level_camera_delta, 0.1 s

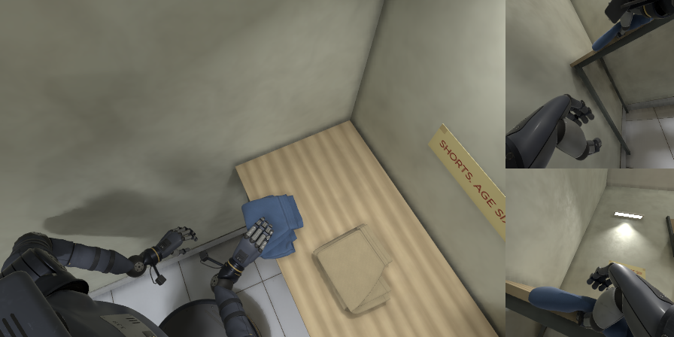R -72 1087 344, 53 32 79, 35 -93 14, 52, tips 15 14 124, 21 82 125, 4 80 125, -12 83 122, -27 82 111. L -350 1254 334, 40 89 20, -56 41 -72, 36, tips 15 -21 124, 21 -72 126, 4 -72 125, -13 -73 122, -28 -75 109. Base. Camera 1916, -8 89 46, 100 9 0

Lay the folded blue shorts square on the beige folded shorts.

R499494500500500500493t500504500i500495500m500495500r500495500l499506498 L500500500500500500499t500501500i500499500m500499501r500500500l500500500 B500500500
